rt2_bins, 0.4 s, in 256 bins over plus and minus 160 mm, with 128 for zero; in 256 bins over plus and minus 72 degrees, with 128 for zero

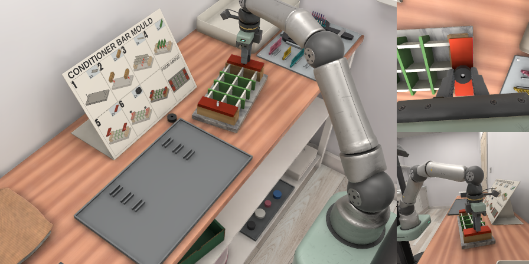R 610 -290 94, 0 0 -100, 24 -97 0, 29. Camera -25 836 1062, 41 -55 -72, -80 -60 0

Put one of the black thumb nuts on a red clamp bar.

0 128 128 128 128 128 45 255
